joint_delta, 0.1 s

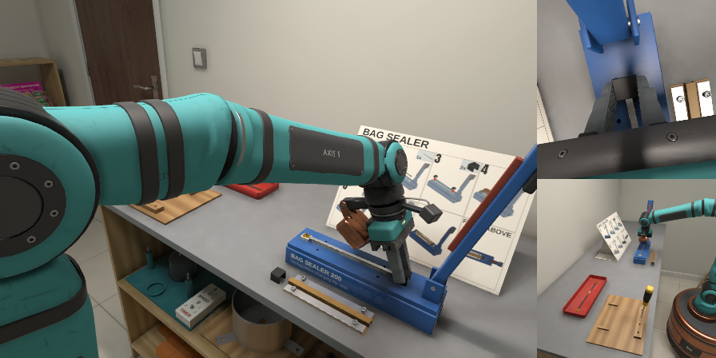R joints 28 -1 109 -23 69 -94, 539 -351 80, -11 -35 -93, -96 29 0, 25. Base. Camera -42 -281 518, 85 32 -42, 36 -93 2

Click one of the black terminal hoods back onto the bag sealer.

R501500498501502498519 B500500500
